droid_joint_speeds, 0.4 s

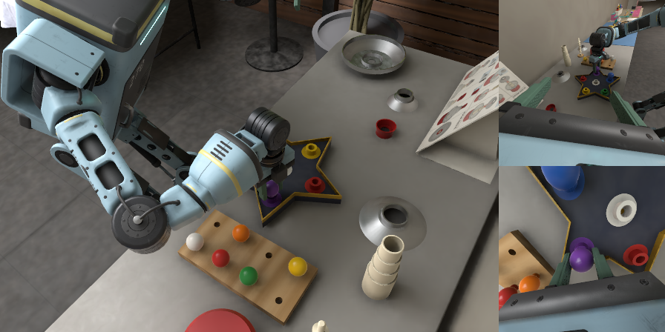R joints 84 44 -62 108 -112 99 97, 478 -224 60, 0 0 -100, 65 76 0, 38. L joints 79 41 -19 94 114 -83 116, 541 197 329, 8 -93 -35, -95 4 -32, 110. Torso joints 392. Base. Camera 603 -795 838, -19 62 -76, 98 20 -8

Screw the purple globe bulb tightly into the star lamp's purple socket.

[-0.11, -0.05, 0.16, 0.00, -0.07, 0.09, 1.23, 0.70, 0.00, 0.00, 0.00, 0.00, 0.00, 0.00, 0.00, 0.00, 0.000, 0.000, 0.000, 0.000]
